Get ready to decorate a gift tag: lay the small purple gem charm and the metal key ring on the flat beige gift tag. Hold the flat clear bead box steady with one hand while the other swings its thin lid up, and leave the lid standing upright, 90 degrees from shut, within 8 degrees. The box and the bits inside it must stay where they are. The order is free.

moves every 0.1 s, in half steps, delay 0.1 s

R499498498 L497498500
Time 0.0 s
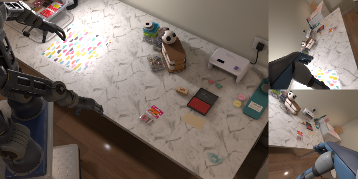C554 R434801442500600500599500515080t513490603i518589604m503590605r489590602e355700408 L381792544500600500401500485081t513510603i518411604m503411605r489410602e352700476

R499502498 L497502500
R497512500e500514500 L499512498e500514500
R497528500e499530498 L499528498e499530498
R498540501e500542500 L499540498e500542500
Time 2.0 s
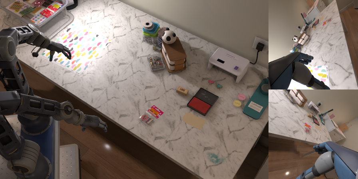C554 R434835442500600500599500515080t513490603i518589604m503590605r489590602e354735408 L381826543500600500401500485081t513510603i518411604m503411605r489410602e352735476

hold
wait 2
Li499500500m500507500r500502500
Li497500500m500525495r500521501
Li496500500m501544478r501546487
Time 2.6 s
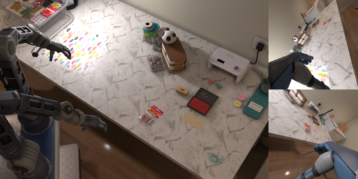C554 R434835442500600500599500515080t513490603i518589604m503590605r489590602e354735408 L381826544500600500401500485081t513510603i517411604m503415605r489412602e352734476

Li496500500m502542461r502549465
Lm501525465r502532455
Lm500508483
Lm500502494
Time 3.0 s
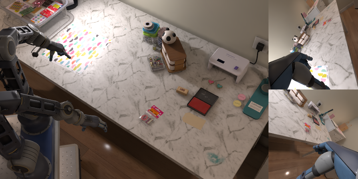C554 R434835442500600500599500515080t513490603i518589604m503590605r489590602e354735408 L381826544500600500401500485061t513510603i513411604m505463567r491466564e352734476

Lm500500497r500500496
hold
Ri499500500m500493500r500498500
Ri497500500m500474495r500479500
Ri496500500m501456478r501454487
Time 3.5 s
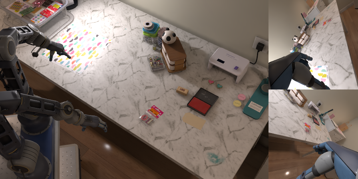C554 R434835442500600500599500515080t513490603i518589604m503588605r489589602e354735408 L381826544500600500401500485061t513511603i513411604m505463563r492466556e352734476

Ri496500500m502458461r502451465
Rm501476464r502469455
Rm501492480r501491470
Rm500498493r501499487
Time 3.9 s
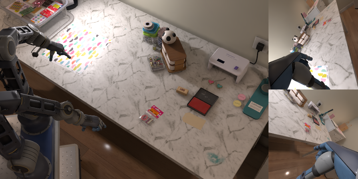C554 R434835442500600500599500515061t513490603i513589604m505538569r491535570e354735408 L381826544500600500401500485061t513511603i513411604m505463563r492466556e352734476

Rm500499498r500499496
R502498499t500506501i500493500 L504500499t500494501i500507500
R507494492t500510498i500491499 L524502502t500490499i500515494
R515490487t500509498i500492497 L546504506t500488495i500515489
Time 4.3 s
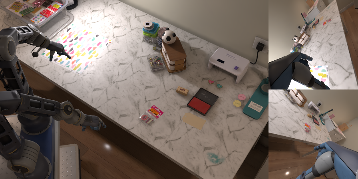C554 R434835442500600500599500515058t513491604i513586604m505536563r492534556e355735408 L381826544500600500401500485058t513509604i513414604m505463563r492466556e352734476

R521488482t500506495i500496496 L566504508t500488488i500505494
R525486477t500505501i500495500r500500499 L577504510500498500500t500496494i500502494
R530482473t501514500i501486499m500500498r500500498 L588506512t500496493i500501497
R533480471t498500499i500500499m500501500r500501500 L598508512t500495501i501507498m500500499r500500499
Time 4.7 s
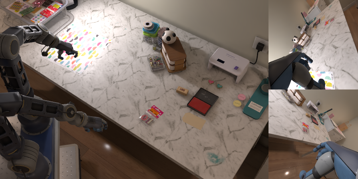C554 R438833439500600500599500515042t513501601i513577601m505536563r491533556e356734406 L394827545499600500401499485036t513494596i513427596m505463563r492466556e355735479

R534480472 L601508512502498499500t500498497i500500499
R534480472t499493498m500500501r500500501 L601508512
R533482471t501497499 L601510512
R533482468t500499499 L601510512499498498500
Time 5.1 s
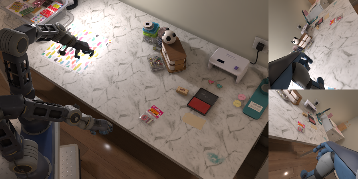C554 R446829433500600500599500515041t511503600i513576600m505537562r491534556e359734404 L416830548499600500401499484033t513492593i513430593m505463562r492466555e363736486

R535480469t501499499 L600510514
R533480471 L600510514502498499500e547522537
R533480471 L600512514
R533480471 L598512512502498499500
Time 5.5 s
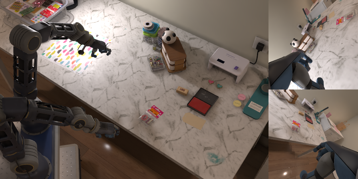C554 R453826426500600500599500515043t513501599i513577600m505537563r491534556e363734402 L438832551499600499402499483034t513492592i513429593m505463562r492466555e374740494

R535480469 L600512511
R533480471 L600514514
R533480471 L600516514499498498500
R533480471 L600516514
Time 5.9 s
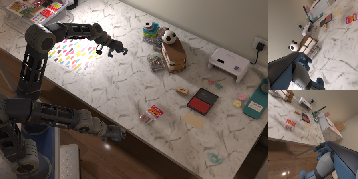C554 R461822420500600500599500515043t513501599i513577600m505537563r491534556e366734402 L459835554500600500402500482034t513492592i513429593m505463562r492466555e387747501

R535482469 L600518514502498499500
R535480469 L598522515502498499500
R533480471 L597524513
R531482472 L594526513502498499500
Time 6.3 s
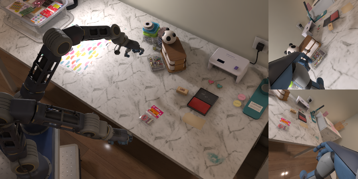C554 R469818414500600500599500515043t513501599i513577600m505537563r491534556e371735402 L481840557500600500402500480034t513492592i513429593m505463562r492466555e402758505

R530484473 L586528511
R528484477 L573530511
R523486481 L558530512500498500500
R518488484 L543528508
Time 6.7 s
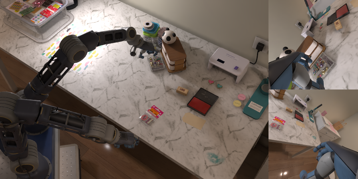C554 R475815409500600500599500515043t513501599i513577600m505537563r491534556e376735403 L500846560500600500402500479034t513492592i513429593m505463562r492466555e415772507

L522516503
R500496497
hold
R499498498
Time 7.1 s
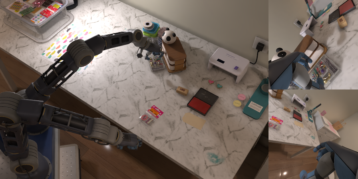C554 R478813407500600500599500515043t513501599i513577600m505537563r491534556e378735403 L506850561499600500402499479034t513492592i513429593m505463562r492466555e420779509

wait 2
R497498500 L498496501
L498494501
hold
R497498500
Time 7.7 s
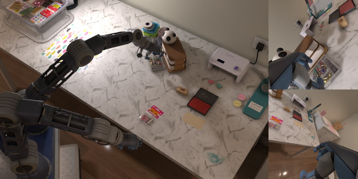C554 R478813406500600500599500515043t513501599i513577600m505537563r491534556e378735403 L506850561500600500402500479034t513492592i513429593m505463562r492466555e420779509

L497498500
hold
L498516501
L501544504
L502556506
L501544502
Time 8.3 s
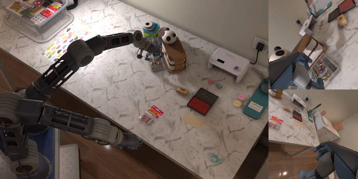C554 R478813406500600500599500515043t513501599i513577600m505537563r491534556e377735403 L506854561500600500402500479034t513492592i513429593m505463562r492466555e420781510

L500528500
L499520498
L499510498
Li500500501
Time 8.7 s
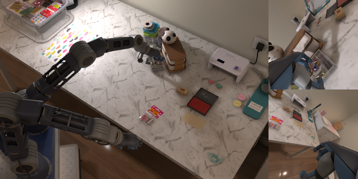C554 R478813406500600500599500515043t513501599i513577600m505537563r491534556e377735403 L506861562500600500402500479034t513492592i513429592m505463562r492466555e422785512

Lt500500501
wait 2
L497506500
L497502500i499501500
L496500498t500495499i500505499
hold
L499500498
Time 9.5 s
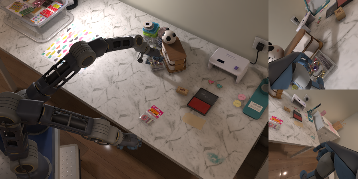C554 R478813406500600500599500515043t513501599i513577600m505537563r491534556e378735403 L506861562500600500402500479032t513491592i513431592m505463562r492466555e421785512

Lt501496499i501505500
Lt501495499i501505500
Li501505500
Lt500502500i500501500
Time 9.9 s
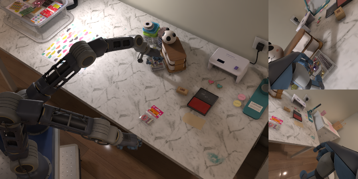C554 R478813406500600500599500515043t513501599i513577600m505537563r491534556e377735403 L506862562500600500402500479023t514486591i514437592m505463562r492466555e422785512

Lt499499500i500503499
Lt499497500i500504499m500500497r500500498
hold
L497494500t501496499i501504499r500500497
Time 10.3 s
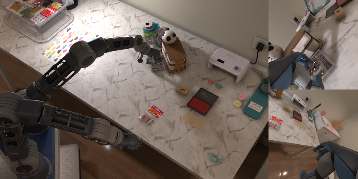C554 R478813406500600500599500515043t513501599i513577600m505537563r491534556e377735403 L506861562500600500402500479023t513486591i514438591m505463560r492466554e421785512

L497486500m500500497
L500474500r500500498
L500466500m500500497r500500498
L499472498
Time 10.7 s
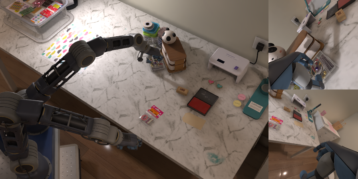C554 R478813406500600500599500515043t513501599i513577600m505537563r491534556e377735403 L506858562500600500402500479023t514486591i514437591m505463557r492466551e421784511

L497484500t499496499i500505499m501500498r500499498
hold
hold
L498496494
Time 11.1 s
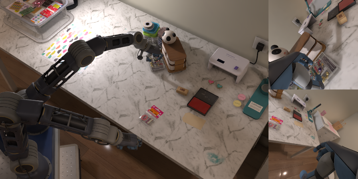C554 R478813406500600500599500515043t513501599i513577600m505537563r491534556e377735403 L506855562500600500402500479023t514486591i513437592m506463555r492465549e421782511

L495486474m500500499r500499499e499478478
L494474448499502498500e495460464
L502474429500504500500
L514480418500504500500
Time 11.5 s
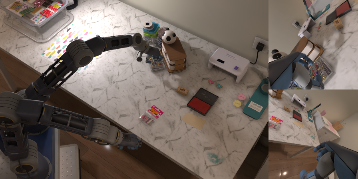C554 R478813406500600500599500515043t513501599i513577600m505537563r491534556e377735403 L506852554500600500402500480023t514486591i513437592m506463554r492464548e420778506

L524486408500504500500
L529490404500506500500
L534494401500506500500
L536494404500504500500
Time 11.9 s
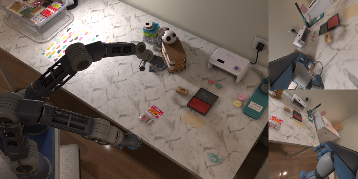C554 R478813406500600500599500515043t513501599i513577600m505537563r491534556e377735403 L511850535500600500401500483023t514486591i513437592m506463554r492464548e421772496

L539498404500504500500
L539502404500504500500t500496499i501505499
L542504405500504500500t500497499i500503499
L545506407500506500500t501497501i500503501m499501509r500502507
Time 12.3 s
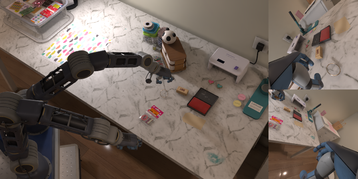C554 R478813406500600500599500515043t513501599i513577600m505537563r491534556e377735403 L519850515500600500401500486016t513481590i514443591m506463554r492464548e424772484

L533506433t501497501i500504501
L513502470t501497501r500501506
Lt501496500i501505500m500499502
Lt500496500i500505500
